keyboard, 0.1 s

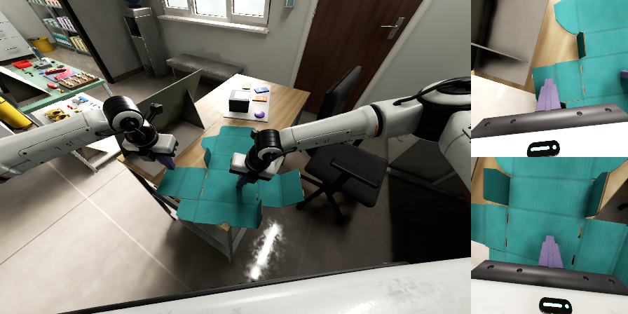R 15 516 303, -25 96 15, 96 26 -8, 0. L -231 450 340, 3 98 21, 100 0 -10, 0. Base. Head -7 50. Camera 1332, 0 76 65, 100 0 0

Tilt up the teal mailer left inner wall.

L> a20 f10 s1
